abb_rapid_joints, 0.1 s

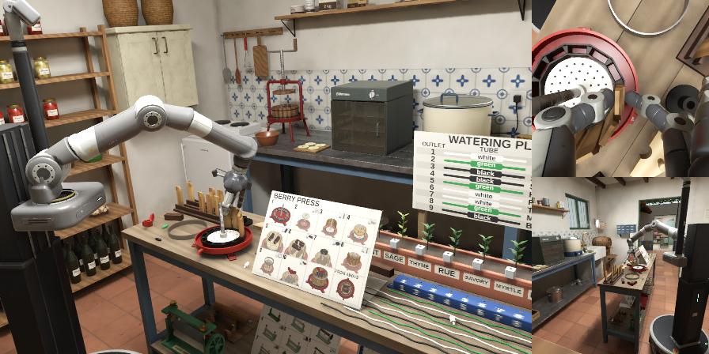R joints -18 62 20 66 -31 86 -78, 570 340 126, -37 3 -93, 7 100 0, 12, tips 0 -19 175, 30 108 171, 0 16 178, -30 95 176. Torso joints 837. Base. Camera 1025 -1343 799, -16 94 -30, 99 14 -8
MoveAbsJ [-17.6,61.9,20.2,65.6,-31.0,86.3,-78.2], vmax, fine, tool0;
g_MoveTo 11.5;
Set_thumb [0.0,-19.3,175.1];
Set_index [30.3,107.6,170.6];
Set_middle [0.0,15.6,177.6];
Set_ring [-30.3,95.1,175.9];
Set_torso [837.4];
Set_base [0.0,0.0,0.0];

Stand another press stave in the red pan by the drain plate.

MoveAbsJ [-17.6,61.9,20.2,65.6,-31.0,86.4,-78.2], vmax, fine, tool0;
g_MoveTo 17.0;
Set_thumb [0.0,-22.1,175.1];
Set_index [30.3,109.7,169.1];
Set_middle [0.0,18.9,177.6];
Set_ring [-30.3,98.5,174.5];
